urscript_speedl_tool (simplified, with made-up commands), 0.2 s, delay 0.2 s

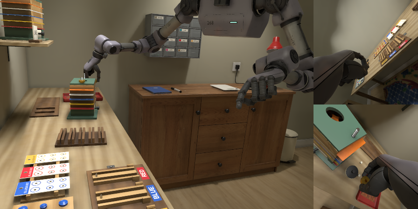R -346 251 1417, 21 94 27, -93 28 -25, 20, tips 15 29 124, 22 64 125, 5 66 125, -12 43 56, -28 40 51. L 284 176 646, -10 85 -51, 83 36 44, 0, tips 32 -78 94, 26 -110 121, 5 -40 64, -11 -38 59, -27 -36 54. Base. Camera 396, 1 26 97, 100 -5 0

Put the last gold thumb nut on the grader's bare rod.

right: speedl(in_tool([0.023, 0.000, -0.054, 0.01, -0.10, -0.68]), a=5)
right: rq_move(240)
right: set_thumb([0.000, 0.000, 0.000])
right: set_index([0.000, 0.000, 0.000])
right: set_middle([0.000, 0.000, 0.000])
right: set_ring([0.000, 0.000, 0.000])
right: set_little([0.000, 0.000, 0.000])
left: speedl(in_tool([0.000, 0.000, 0.000, 0.00, 0.00, 0.00]), a=5)
left: rq_move(255)
left: set_thumb([0.000, 0.000, 0.000])
left: set_index([0.000, 0.000, 0.000])
left: set_middle([0.000, 0.000, 0.000])
left: set_ring([0.000, 0.000, 0.000])
left: set_little([0.000, 0.000, 0.000])
set_base([0.000, 0.000, 0.00])
